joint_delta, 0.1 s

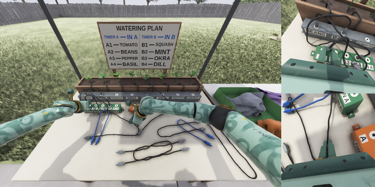R joints 72 16 -91 87 86 -60 6, 475 61 36, 9 49 -87, 99 -15 2, 4. L joints 51 63 -65 103 36 -51 76, 587 362 88, 76 2 -65, 2 -100 -1, 15. Torso joints 313. Base. Head 0 43. Camera 159 0 574, 73 0 -68, 0 -100 0

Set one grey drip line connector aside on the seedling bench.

R501507502500514499478496 L500500500500500500500485 B500500500
